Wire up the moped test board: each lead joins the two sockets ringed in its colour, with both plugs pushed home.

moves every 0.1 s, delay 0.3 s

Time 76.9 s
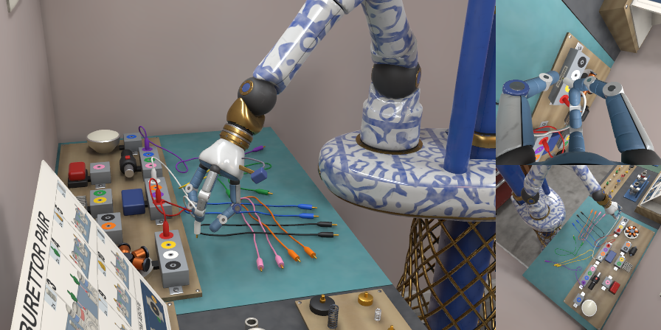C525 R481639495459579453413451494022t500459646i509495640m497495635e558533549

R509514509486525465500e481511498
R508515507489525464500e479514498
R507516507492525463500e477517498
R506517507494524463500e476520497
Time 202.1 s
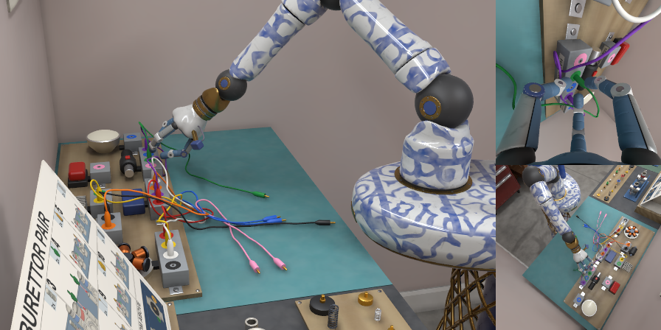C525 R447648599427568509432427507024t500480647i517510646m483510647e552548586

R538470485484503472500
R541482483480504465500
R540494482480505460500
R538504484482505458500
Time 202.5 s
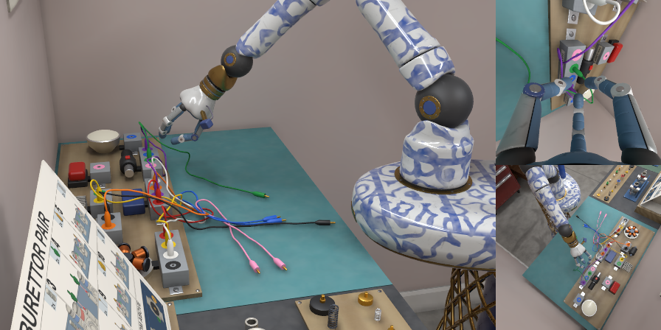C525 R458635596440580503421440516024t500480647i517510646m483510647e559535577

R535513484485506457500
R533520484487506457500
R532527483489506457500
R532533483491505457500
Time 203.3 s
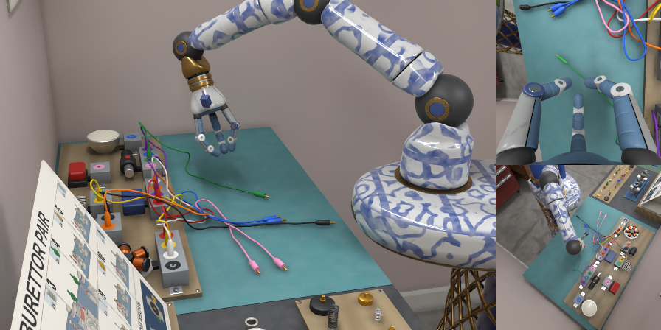C525 R491645581545582466425556535024t500480647i517510646m483510647e531566575

R506511497
R502504499500500500500
R500501500
hold
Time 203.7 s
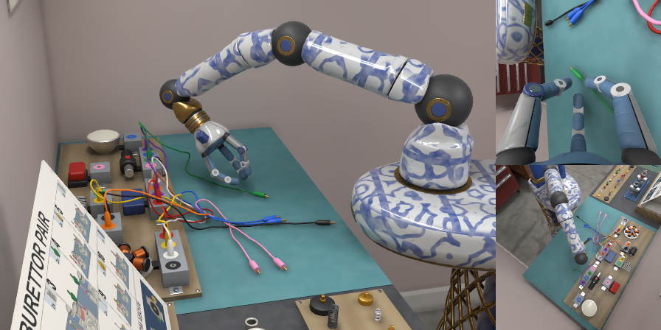C525 R499657576564567463442574534024t500480647i517510646m483510647e527578575

R501501500
R507506497500497500500
R513511495499495499500
R513512494
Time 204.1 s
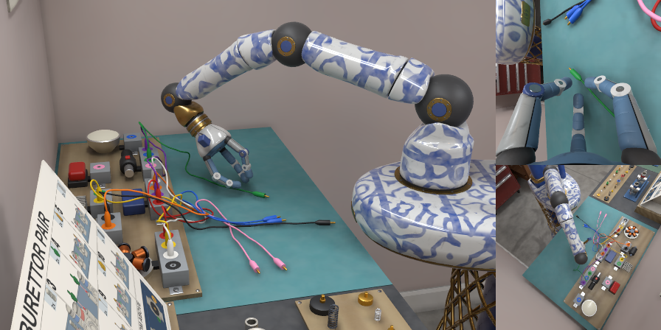C525 R499658576564567463442574534024t500480647i517510646m483510647e527578575

R510512495500499500500
R507516497
R504519498
R503516498
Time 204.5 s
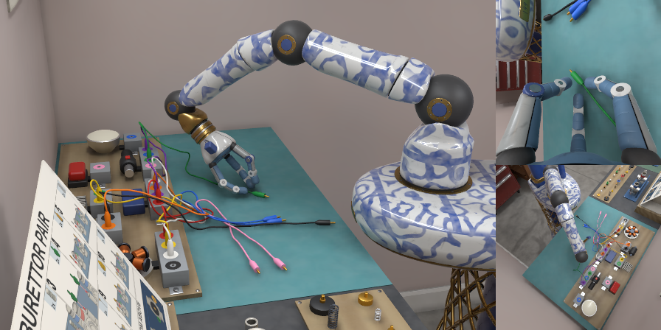C525 R504662574566566465441575530024t500480647i517510646m483510647e527576574

R503512498i502510504m496508504
Ri504515506m494513506
Ri505518507m493515506
Ri507520507m492518507
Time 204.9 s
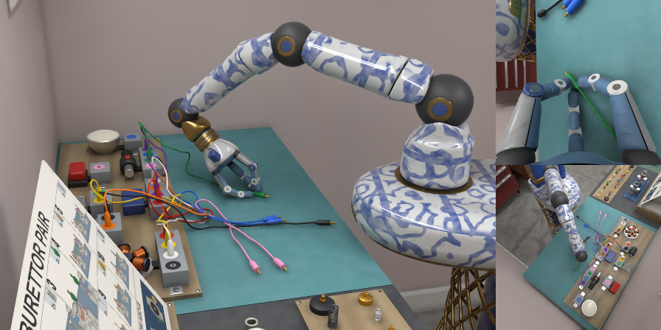C525 R505666574566567466441574531017t500480647i514498642m486498642e526578574

Rt500493500i490505501m510506501
Rt500488499i478499487m522498487
Rt500489499
Rt500498500i483502489
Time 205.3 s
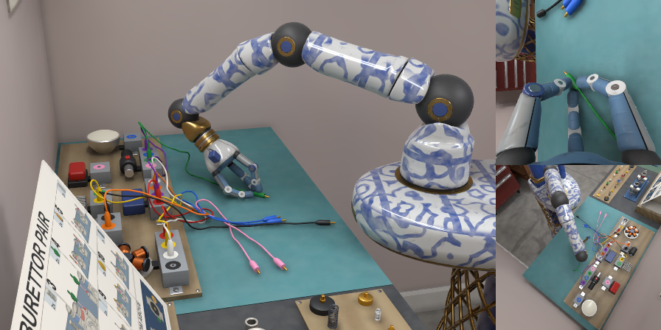C525 R505666574566567466441574530017t500480647i514498642m486497642e526578574

Rt500505501m516503492
Rt500511501i484504492
Rt500514500
hold
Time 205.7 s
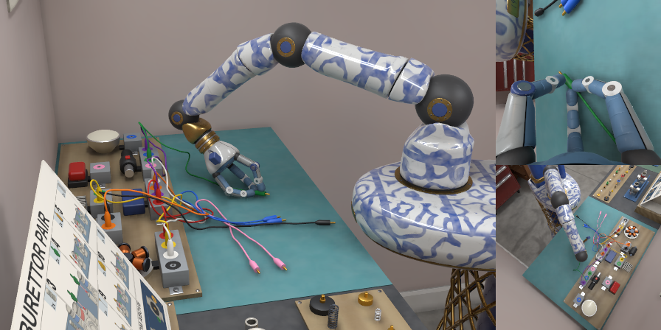C525 R505667574566567466440574531019t500470646i508493638m491493638e527578574

hold
Rt500500495
Rt500497494
Rt500494494
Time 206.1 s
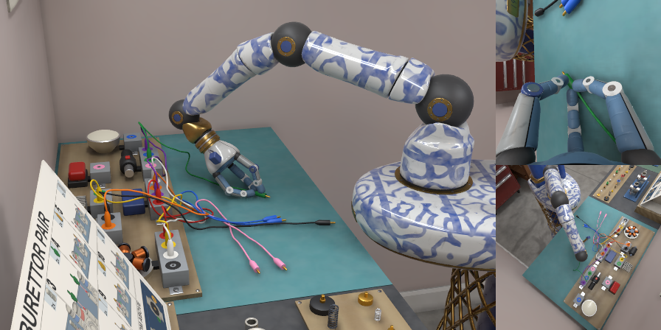C525 R505667574566567466440574531014t500475650i508495639m491494639e527578574

Rt500498495
Rt500502499
R501502499t500504503
R500491499
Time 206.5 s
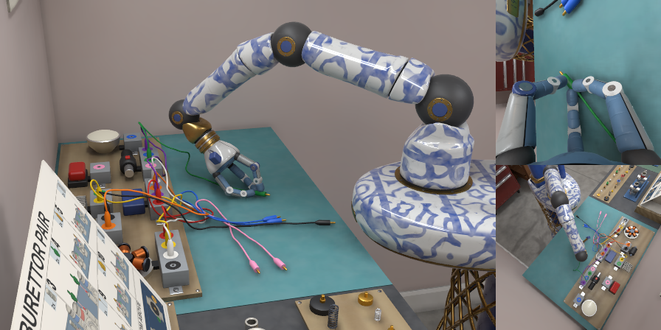C525 R505667574566567466440574531018t500470643i508494638m492493639e527578574

R496477498500500502500
R486461497499500509500t500501501e513467500
R476451495498499517500t500501501i482499489m516499491e518457500
R466450492498498524500i482498488m517499490
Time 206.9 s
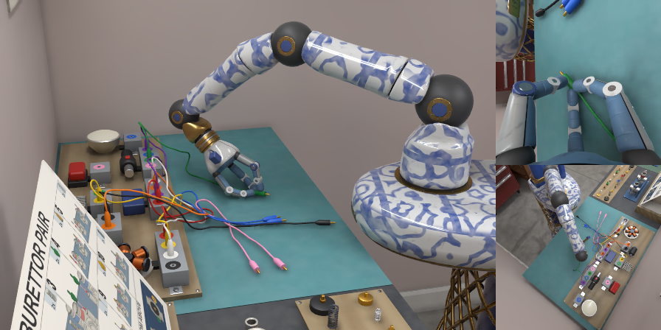C525 R505665574566567466440574531013t500474645i508497639m492496640e527574574

R459454489499497529500m518498489
R454460488501496532500i481498487m519498488
R450465488502496534500
R447470487504495535500
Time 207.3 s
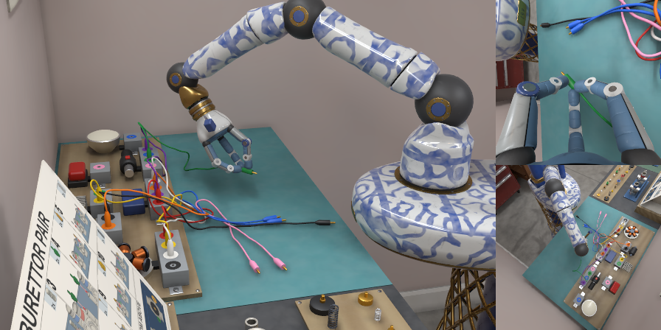C525 R493645571545582466421555528012t500474646i507497639m492497640e536556572

R445475486506494536500
R444480485508494537500
R442486485509494536500
R441492484511495535500
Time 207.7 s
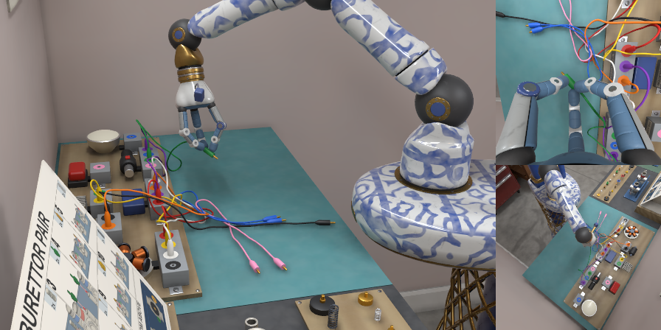C525 R470631565503596471403509522012t500474647i507497639m492497640e544543568

R440500485512496533500
R441509485513496530500
R445520485512497526500
R454533487510499521500
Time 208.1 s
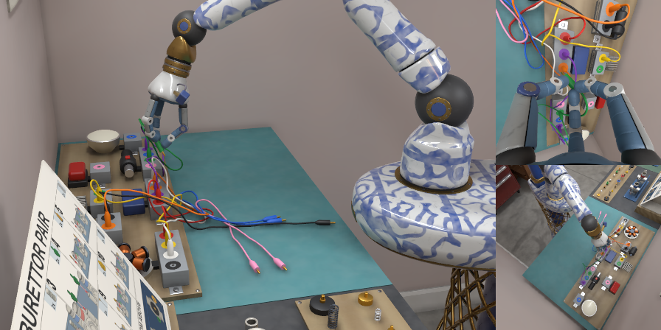C525 R444626559457589483410458511012t500474647i507497639m492497640e545540564

R466539491508500515500
R480535495504500509500
R492526498
R498514500
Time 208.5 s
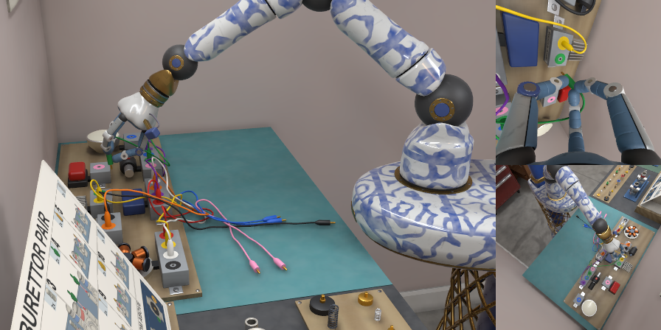C525 R422635554430572493428430499012t500474647i507497639m492497640e534550558

R500505499501500500500
hold
hold
hold
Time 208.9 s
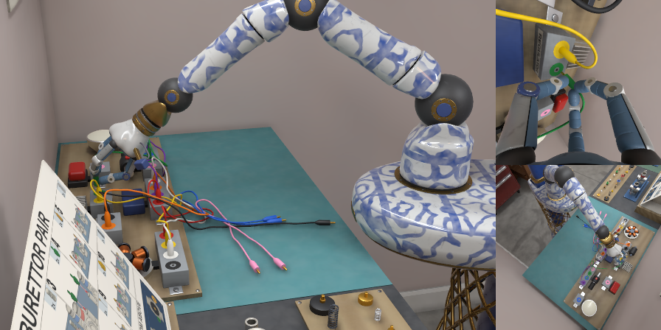C525 R418643553427568495432427498012t500474647i507497639m492497640e531555557

hold
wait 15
R503500501501500501500
R505500501501500502500
R504501500
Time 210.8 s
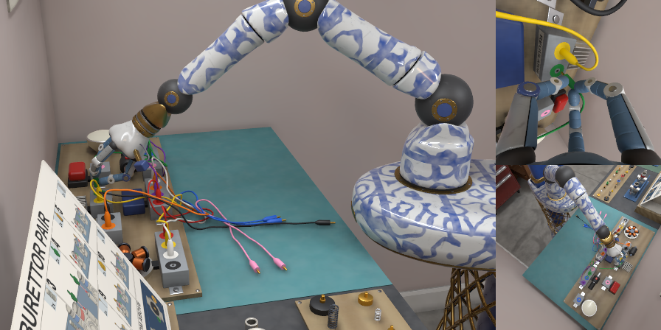C525 R418644553427568495432427497012t500474647i507497639m492497640e531555557

R501502500
R500504500
R500504500
R501505500
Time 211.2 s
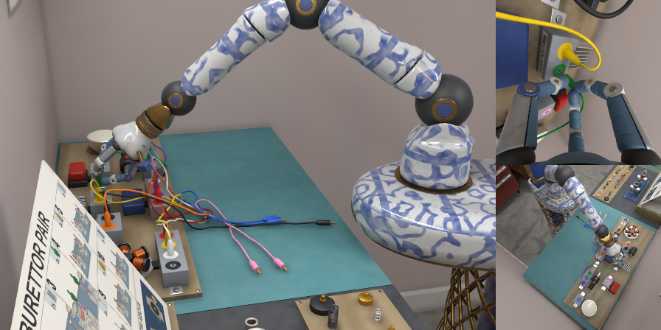C525 R419644553426567496433426497012t500474647i507497639m492497640e531554557

R501505500
R501504500
hold
hold
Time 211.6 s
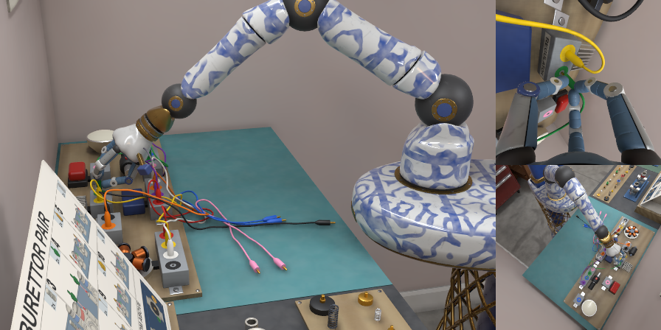C525 R419646553426567496433425497012t500474647i507498639m492497640e531555557

hold
hold
hold
hold
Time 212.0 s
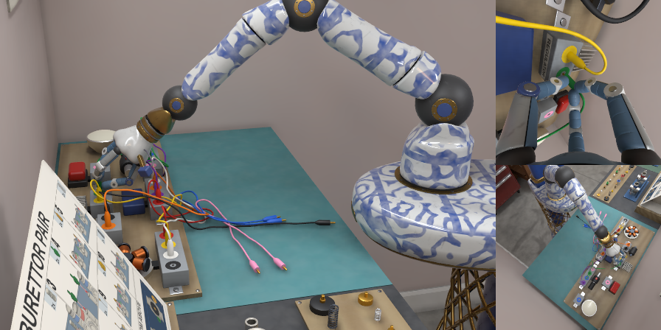C525 R419646553426567496433425497012t500474647i507498639m492497640e531555557

hold
R500501500
R500503500
R501506500
R502508500
R502509500
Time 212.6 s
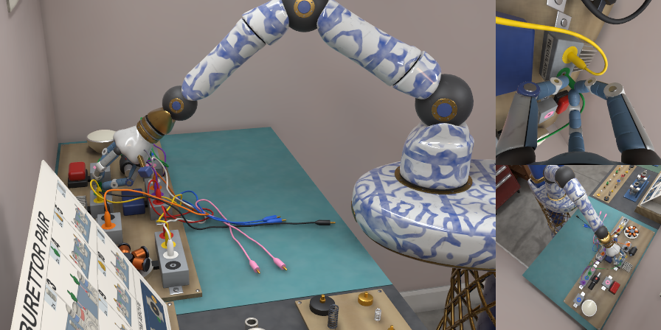C525 R420647553426567496433425497012t500474647i507498639m492497640e531555557

R501510500
R501511500
R501511500
R502512500
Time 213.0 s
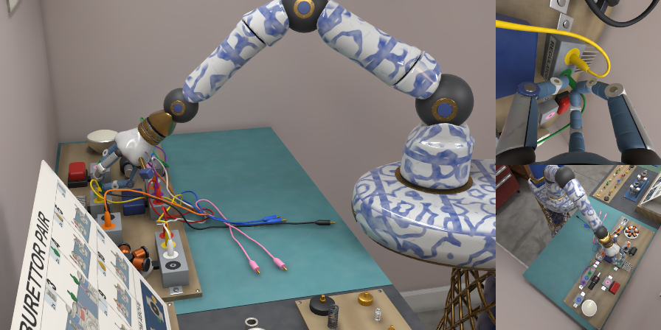C525 R420648553425566496434425497012t500475647i507500640m491499640e530556558

R501512500
hold
Rt500498501
Rt500497501
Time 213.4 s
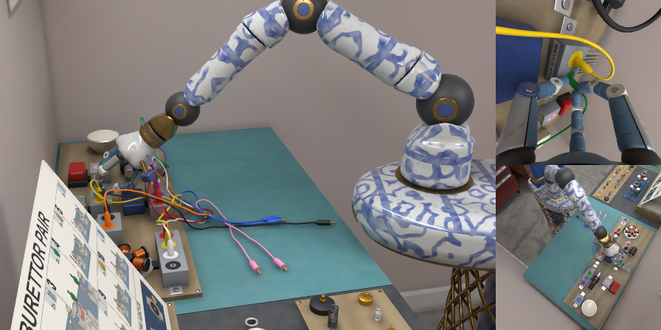C525 R421649553425566496434425497012t500475646i508504640m492503641e530557558

R499510500t500502500i501502502m499503502
R498506500i507504505m495505504
R497501500t500509497i498499501m504499500
R496496500t500503499i500500502m501500501
R500493500t500503499i497498499m504498499
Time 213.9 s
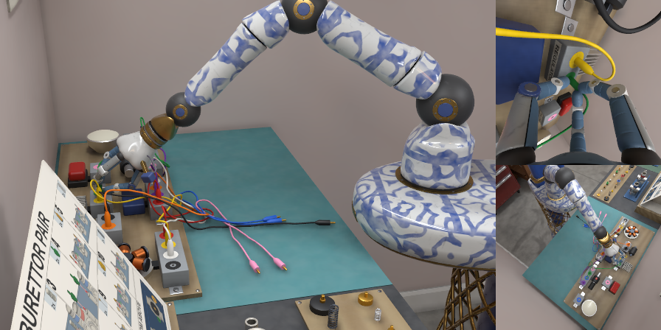C525 R421650553425566496434425497012t500478646i508505641m491505642e530557558

R504495500t500498502i507506503m492506503
R508498501i509507504m490507504
R512498501t500498502i507505503m490507504
R514498501i502501501m497502501
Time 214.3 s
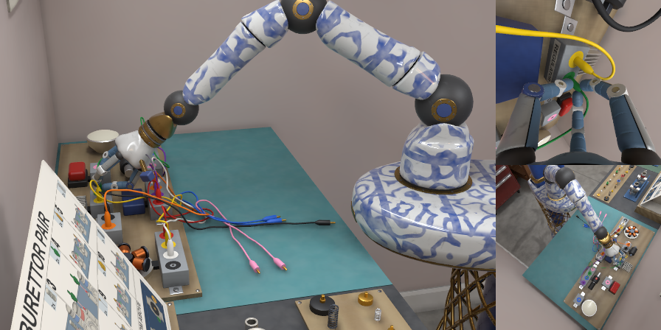C525 R421649553426567496433426497011t500483644i510505644m490505644e531555558

R509498501
R503500500m502499499
hold
hold
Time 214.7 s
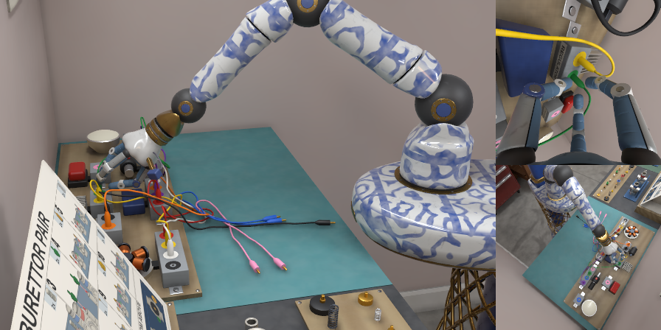C525 R426648553426567496433426497026t500480647i518511647m481511647e533552559

R506489500
R513478498
R524470493495501497500
R533468487488503492500
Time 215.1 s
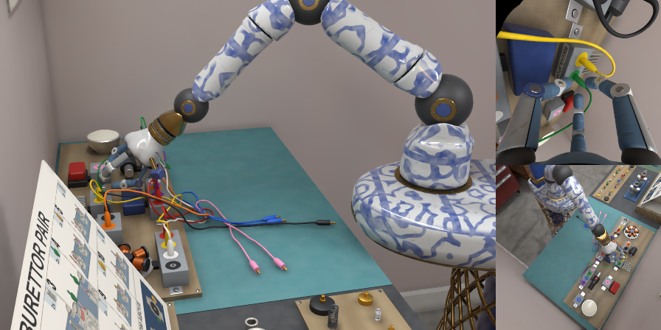C525 R426648553426567496433426497024t500480647i517510647m482510647e534551558

R542471482480506486500
R548479476473508481500
R549488473470510477500
R547496472470511473500
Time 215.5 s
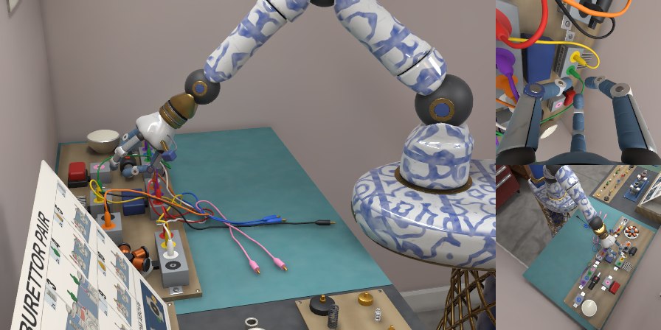C525 R437635549430571490428431507024t500480647i517510647m483510646e546538562

R545502471472512471500
R543506471474513468500
R541509471477513466500
R540512472479513465500
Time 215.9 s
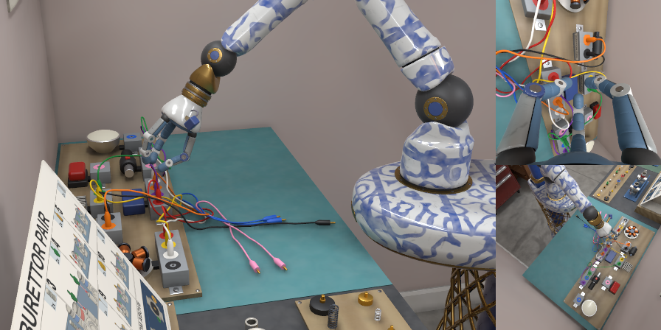C525 R459632538454583467415469542024t500480647i517510647m483510646e554534568

R540516471482513463500
R540520470485513462500
R540526468488512462500
R539530468491510463500e473528500
